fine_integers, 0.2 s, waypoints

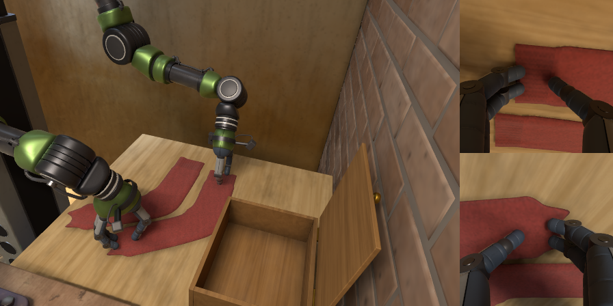R 433 -217 818, 0 0 -100, -80 -60 0, 27, tips 0 -23 145, 12 21 146, -12 21 146. L 570 72 818, 0 0 -100, 8 -100 0, 27, tips 0 23 145, 12 -21 146, -12 -21 146. Base. Camera 744 -613 1387, -18 80 -57, 96 27 7
43261,-21715,81773,-28098,13982,-20,2711,0,-2304,14525,1151,2117,14612,-1152,2118,14612,56954,7206,81802,-31392,-1181,-72,2734,0,2309,14541,1151,-2136,14633,-1152,-2134,14631,0,0,0

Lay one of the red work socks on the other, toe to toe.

43195,-21686,81530,-28123,13984,49,2846,0,-2336,14547,1151,2216,14712,-1151,2217,14712,56853,7245,81389,-31391,-1190,-5,2877,0,2351,14561,1151,-2153,14627,-1151,-2152,14627,19,-10,-2
